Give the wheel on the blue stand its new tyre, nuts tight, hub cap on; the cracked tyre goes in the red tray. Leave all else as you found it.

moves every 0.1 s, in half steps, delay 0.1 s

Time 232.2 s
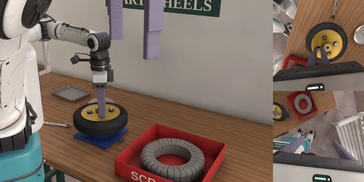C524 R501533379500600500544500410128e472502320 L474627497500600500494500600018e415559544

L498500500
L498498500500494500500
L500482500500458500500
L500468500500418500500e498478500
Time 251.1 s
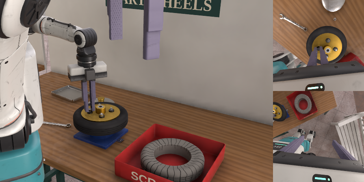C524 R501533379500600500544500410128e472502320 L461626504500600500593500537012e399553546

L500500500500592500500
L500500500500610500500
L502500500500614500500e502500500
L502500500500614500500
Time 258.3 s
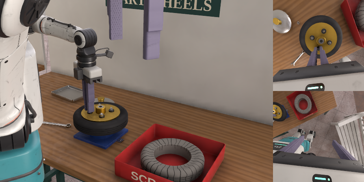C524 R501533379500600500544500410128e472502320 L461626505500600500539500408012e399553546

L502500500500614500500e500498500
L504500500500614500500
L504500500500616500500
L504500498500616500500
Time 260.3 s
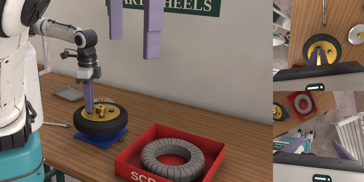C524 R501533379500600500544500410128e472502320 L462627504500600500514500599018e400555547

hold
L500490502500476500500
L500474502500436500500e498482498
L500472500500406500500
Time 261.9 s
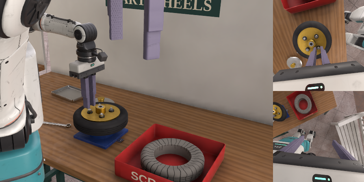C524 R501533379500600500544500410128e472502320 L461622505500600500461500408018e399551546

L500500500500384500500
L500502500500384500500
L500500500500384500500e502490498
L500500500498384500500
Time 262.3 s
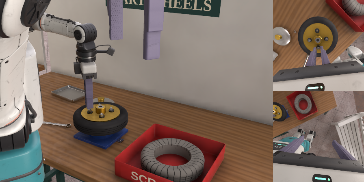C524 R501533379500600500544500410128e472502320 L461622505500600501547500412018e399550546

L500500500498384500500
L500500500500382500500
L500500500500382500500e502492498
L500510500500388500500
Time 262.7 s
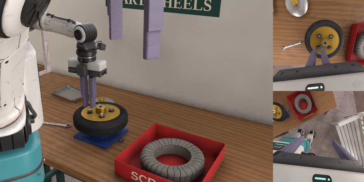C524 R501533379500600500544500410128e472502320 L461622505500600500598500482018e399549546

L502526500500394500500
L502528498500422500482
L502514500500464500500
L500502500
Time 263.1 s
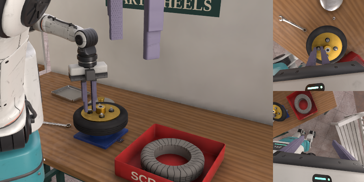C524 R501533379500600500544500410128e472502320 L462626504500600500593500538018e400551546

hold
hold
hold
hold
hold
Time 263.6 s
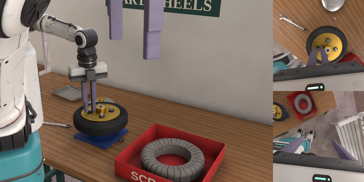C524 R501533379500600500544500410128e472502320 L462626504500600500593500538012e400551546

hold
hold
L502500500500548500500
L502500500500596500500e500496500
L502500502500612500500
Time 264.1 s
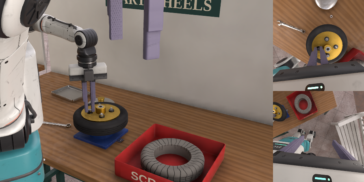C524 R501533379500600500544500410128e472502320 L461626504500600500600500503012e400551546

L502500502500614500500
L502500502500616500500
L502500500500616500500e502500500
L504500500500614498500
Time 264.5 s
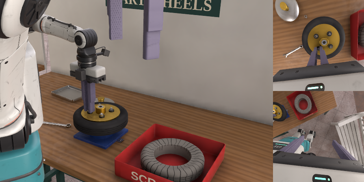C524 R501533379500600500544500410128e472502320 L461627504500600500567500425012e400551546

L504502500500614500500
L504502500500616500500e504502500
L504502500500616498500
L504502500498616498500e496500500
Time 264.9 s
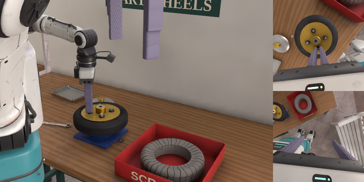C524 R501533379500600500544500410128e472502320 L461627505500600501486500401012e400552546

L504502498498616500500
L504502498500614500500
L504502498500614498500
L504502498498616498500e502498498
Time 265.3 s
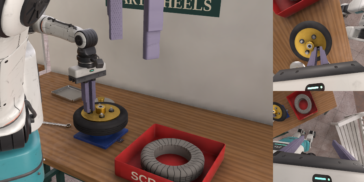C524 R501533379500600500544500410128e472502320 L461627505499600501415500447012e400553546

L504502496498616500500
L504502496498616500500
L502502496498616498500
L502502496498614498500e496502500
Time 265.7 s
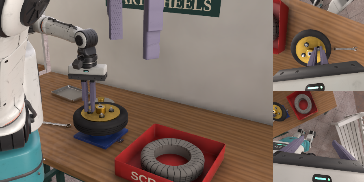C524 R501533379500600500544500410128e472502320 L461627505500600500405500531012e400553546

L502502496498614500500
L502502496498616500500
L500502496500616500500e500500500
L500502496500616500500
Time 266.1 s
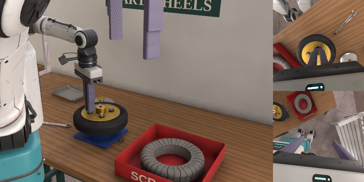C524 R501533379500600500544500410128e472502320 L462627505500600501463499593012e400553546

L500502498498606500510
L500500498498566500506
hold
hold
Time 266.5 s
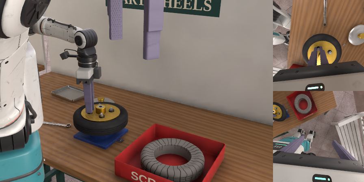C524 R501533379500600500544500410128e472502320 L462627504500600500514500599018e399554546

L500498500500492500500
L500482500500458500500
L500468500500418500500e498480498
L500476500500396500500e498480498
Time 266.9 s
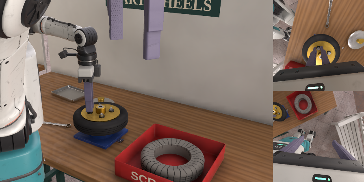C524 R501533379500600500544500410128e472502320 L462623504500600500481500598018e399552546

L500492500500388500500e502492498
L500500500500384500500e500498500
L500500500500384500500
L500500500500384500500
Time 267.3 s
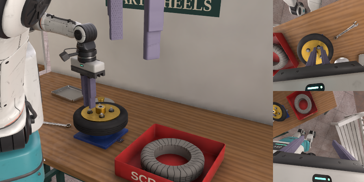C524 R501533379500600500544500410128e472502320 L462622504500600500413500549018e399551546

L500500500500382500500e500494500
L500500500500382500500
L500500500500384500500
L500500500500384500500e498494500
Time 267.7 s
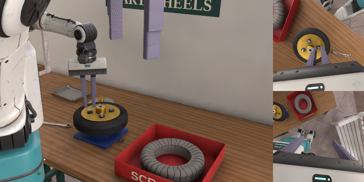C524 R501533379500600500544500410128e472502320 L462622504500600500407500462018e399550546

L500500500498384500500
L500500500500384500500
L498500500500384500500e502494498
L498500500500384500500
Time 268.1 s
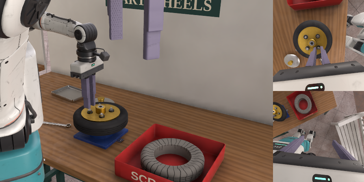C524 R501533379500600500544500410128e472502320 L462622504500600500471500404018e399549546

L500500500500384500500
L500500500500384500500e498494500
L500500500500384500500
L500500500500382500500
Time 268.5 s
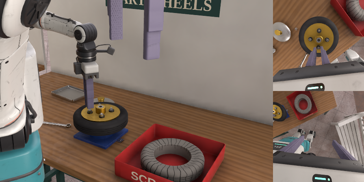C524 R501533379500600500544500410128e472502320 L461622504500600500557500418018e399548546

L500500500500382500500e498494500
L500500500500384500500
L500504500500386498500
L502520500500390498500e502502500
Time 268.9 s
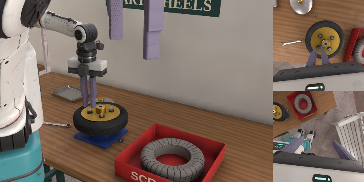C524 R501533379500600500544500410128e472502320 L461622504500600500600500492018e399548546

L502532500500404500482e508500499
L502522500498442500500
L500508500
hold
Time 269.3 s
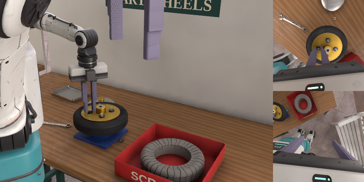C524 R501533379500600500544500410128e472502320 L462627504500600500593500538014e400548546

L500502500502500500500
hold
L502500500500508500500
L502500500500546500500
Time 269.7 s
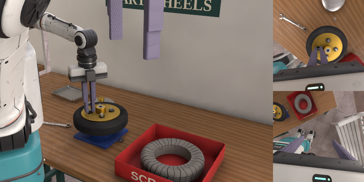C524 R501533379500600500544500410128e472502320 L462627504500600500593500536012e400548546

L502500500500588500500
L502502502500606500500
L502502502500608500500e500500500
L502502502500610500500
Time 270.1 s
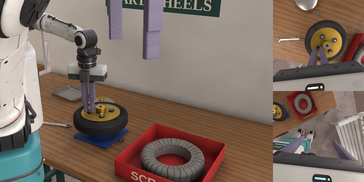C524 R501533379500600500544500410128e472502320 L461627504500600500593500464012e400549546

L504502502500610500500
L504502500500610500500
L504502500500610500500e502500500
L504502500500610498500
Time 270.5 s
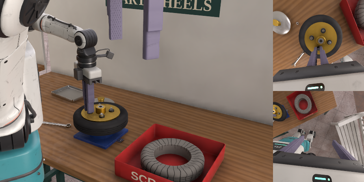C524 R501533379500600500544500410128e472502320 L461627504499600500537501407012e400550546

L506502499498610498500
L506502499498610500500e502498500
L506502497500610498500
L506502497500610498500
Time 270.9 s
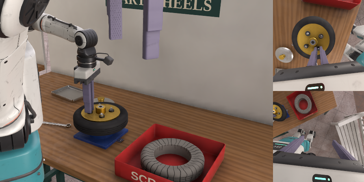C524 R501533379500600500544500410128e472502320 L461627505499600500456500410012e400550546

L506502497498610498500
L506502495498610498500e500502500
L504502496498610498500
L504502496498612498500
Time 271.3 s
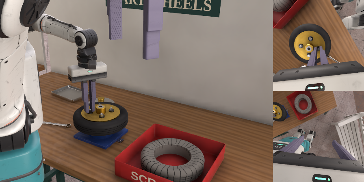C524 R501533379500600500544500410128e472502320 L461627505500600500404500472012e400551546

L504502496498612500500e504502500
L504502496498610500500
L502502496498606500500
L502502496498592498500e496502500
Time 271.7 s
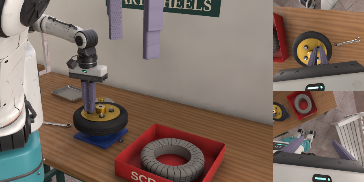C524 R501533379500600500544500410128e472502320 L462627505499600501414499551012e400552546

L502502496498570498500
L502502496500540500500
L502502496500516500500
hold
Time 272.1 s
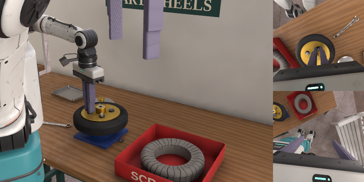C524 R501533379500600500544500410128e472502320 L462627505500600501434499575012e400552546

hold
L502502496498504500510
L502502496498504500506
hold
hold
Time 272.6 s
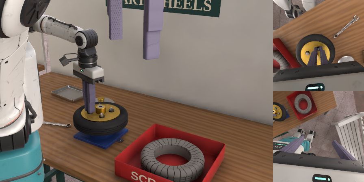C524 R501533379500600500544500410128e472502320 L462627505499600500435499576012e400552546

hold
hold
L498488500
L498466500
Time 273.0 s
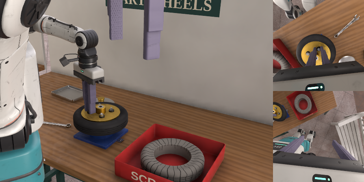C524 R501533379500600500544500410128e472502320 L462626504500600500435500576018e400551546

L503446512500488500510
L511436531500466500500
L522450556500448500500
L531484581500440500500e492492499
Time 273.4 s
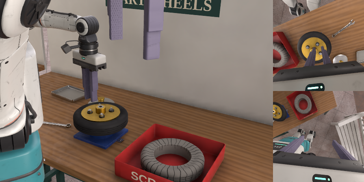C524 R501533379500600500544500410128e472502320 L464614511500600500420500559028e397549546

L535518595500436500500
L535542595502436500500
L532558587502438500500
L529570577502438500500
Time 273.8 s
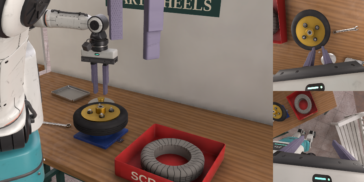C524 R501533379500600500544500410128e472502320 L471622532500600499401500515028e398551546

L524584568502438500500
L520594556502438500500e522524500
L516590538502442498500e524524499
L510578521502452498500e514520498
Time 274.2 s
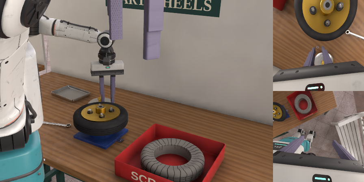C524 R501533379500600500544500410128e472501319 L475641544499600499405499468028e402556546

Re496500502 L505556508502468498500e512516499
L500524502
L500504500
hold
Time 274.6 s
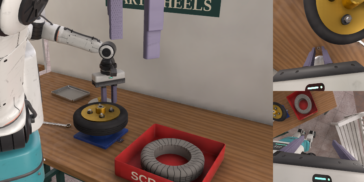C524 R501533379500600500544500410128e472501320 L476648545500600500411500455028e404558546

hold
L500514500500500500500
L500526500
L500524500
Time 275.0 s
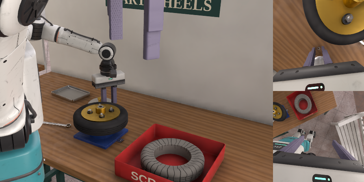C524 R501533379500600500544500410128e472501320 L476651545500600500411500455028e404560546

L500514500500500500472
L500508500
hold
hold
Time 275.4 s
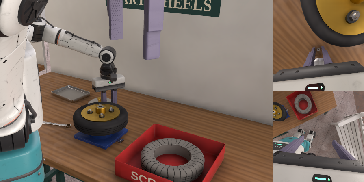C524 R501533379500600500544500410128e472501320 L476653545500600500411500455028e405560546

hold
hold
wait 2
L500482500
L500464500500492500500
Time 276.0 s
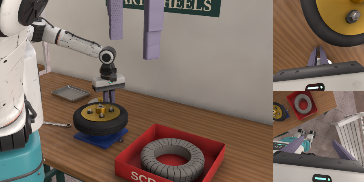C524 R501533379500600500544500410128e472501320 L476652545500600500411500455012e404560546

L500452498500450500500
L499442494500408500500e496478500
L501432488500390502500e496470498
L504424479500386500500e496472498
